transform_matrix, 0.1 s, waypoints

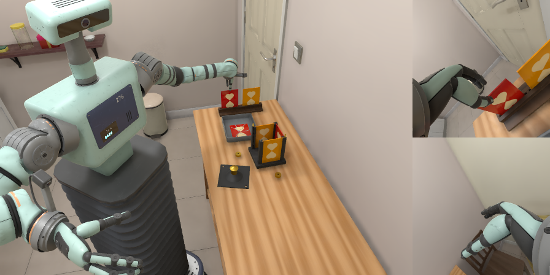R 446 -340 582, 61 74 -27, 77 -63 1, 81, tips 13 -10 103, 18 89 104, 3 90 105. L 57 810 169, -4 7 -100, 57 -81 -8, 29, tips 13 -19 105, 20 -60 105, 6 -60 105. Base. Camera 709 -501 1008, -41 65 -63, 87 49 -6
right matrix: 0.164 0.773 0.613 0.446 0.209 -0.634 0.744 -0.340 0.964 0.006 -0.266 0.582; gripper: 0.081; thumb: 0.013 -0.010 0.103; index: 0.018 0.089 0.104; middle: 0.003 0.090 0.105
left matrix: 0.817 0.575 -0.042 0.057 0.576 -0.815 0.067 0.810 0.005 -0.079 -0.997 0.169; gripper: 0.029; thumb: 0.013 -0.019 0.105; index: 0.020 -0.060 0.105; middle: 0.006 -0.060 0.105
base: 0.000 0.000 0.000

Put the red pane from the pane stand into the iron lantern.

right matrix: 0.165 0.773 0.612 0.446 0.208 -0.634 0.745 -0.340 0.964 0.004 -0.265 0.582
left matrix: 0.817 0.575 -0.041 0.058 0.576 -0.815 0.067 0.810 0.005 -0.078 -0.997 0.162; gripper: 0.023; thumb: 0.013 -0.023 0.104; index: 0.020 -0.057 0.105; middle: 0.006 -0.058 0.105
